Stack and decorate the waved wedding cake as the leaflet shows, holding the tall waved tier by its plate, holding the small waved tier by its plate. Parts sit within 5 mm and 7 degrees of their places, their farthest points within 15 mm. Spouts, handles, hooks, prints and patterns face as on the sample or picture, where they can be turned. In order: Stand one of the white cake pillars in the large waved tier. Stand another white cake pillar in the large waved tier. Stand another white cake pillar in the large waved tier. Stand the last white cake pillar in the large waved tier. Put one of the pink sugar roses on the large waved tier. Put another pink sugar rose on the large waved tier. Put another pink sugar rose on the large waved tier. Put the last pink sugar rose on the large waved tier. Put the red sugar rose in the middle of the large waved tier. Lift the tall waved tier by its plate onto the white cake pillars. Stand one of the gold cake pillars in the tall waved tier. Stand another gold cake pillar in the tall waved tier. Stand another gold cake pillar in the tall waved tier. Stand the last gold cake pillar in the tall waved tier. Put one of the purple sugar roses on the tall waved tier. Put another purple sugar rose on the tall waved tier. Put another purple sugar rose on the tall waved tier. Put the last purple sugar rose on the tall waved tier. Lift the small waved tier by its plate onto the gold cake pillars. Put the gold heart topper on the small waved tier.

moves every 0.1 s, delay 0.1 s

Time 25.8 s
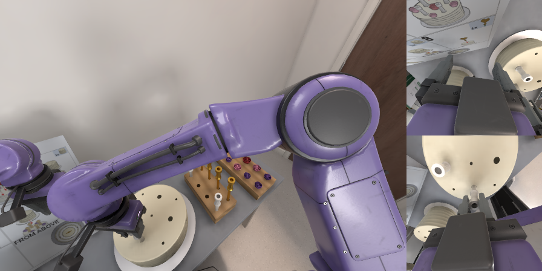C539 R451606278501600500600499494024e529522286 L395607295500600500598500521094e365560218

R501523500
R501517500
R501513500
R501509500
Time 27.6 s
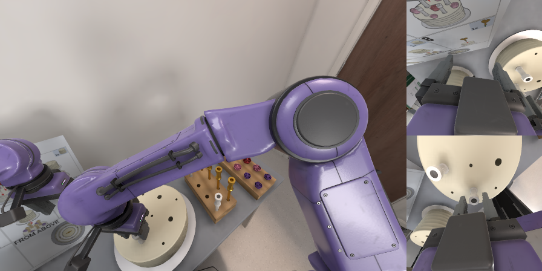C539 R452608279501600500600499494038e529522287 L395607295500600500598500521094e365560218

R527485553e533503519
R529491558e533507521
R530493559500500500500e532508520
R530494558e529508517
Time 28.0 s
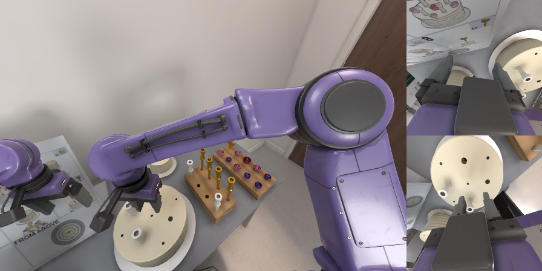C539 R459600294501600500600499494042e540522291 L395607295500600500598500521094e365560217

R530493559e527509516
R530493559e525511515
R529493559e522512514
R529494558
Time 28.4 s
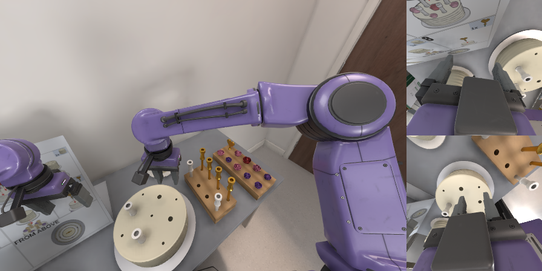C539 R470598315501600499600499494042e549526297 L395607295500600500598500521094e365561218

R528494555
R525494549
R519495538501500500500
R513497526
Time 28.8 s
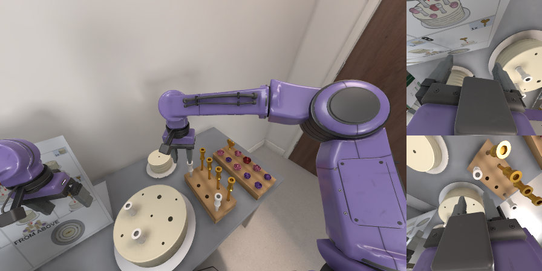C539 R479596333501600499600499494042e555529301 L395607295500600500598500521094e364560217

R507499514
hold
hold
hold
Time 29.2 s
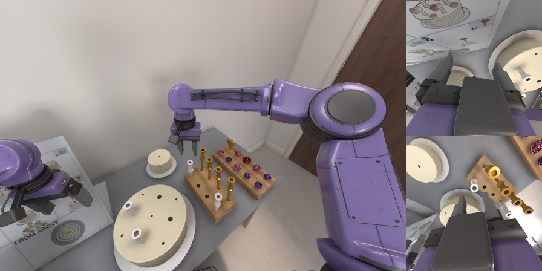C539 R482595340501600500600499494042e556531302 L395607295500600500598500521094e365560218

R500504500e502504503
R500510500
R501520500
R501528500
R501533500
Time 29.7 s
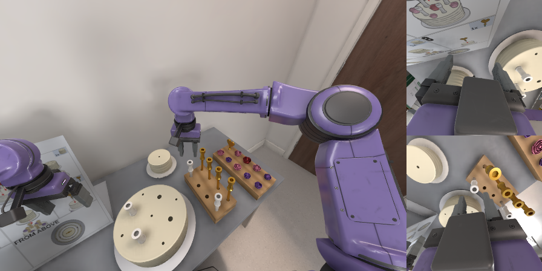C539 R482598341501600500600499494042e557532303 L395607295500600500598500521094e365560218

R501534500500500501500e502513509
R501531501e502513509
R501527501e501512508
R500521500e499508506
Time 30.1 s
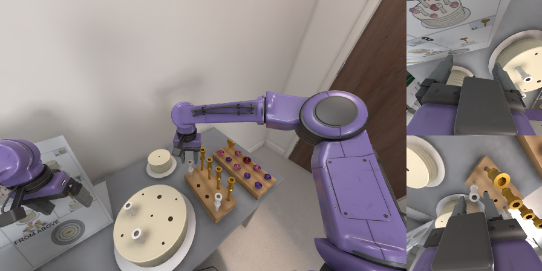C539 R483609341500600500600500494042e557536306 L395607295500600500598500521094e365560218

R500515500
R500509499
hold
R500501500
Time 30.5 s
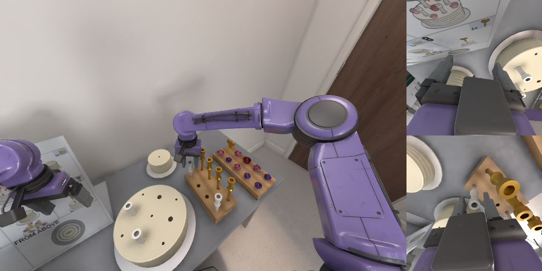C539 R483616341500600500600500494042e557538308 L395607295500600500598500521094e365561218

hold
R500500500500500500460
R500500500500500500460
R500500500500500500463
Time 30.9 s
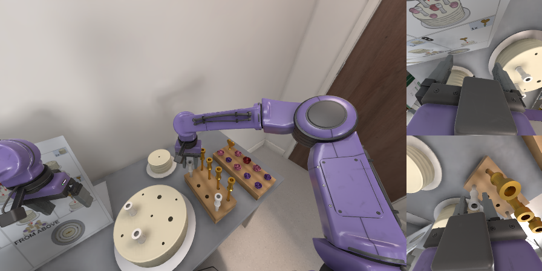C539 R483616341500600500600500494037e557538308 L395607295500600500598500521094e365561218

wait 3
R500499500
R500493500
R500485500
R500475500
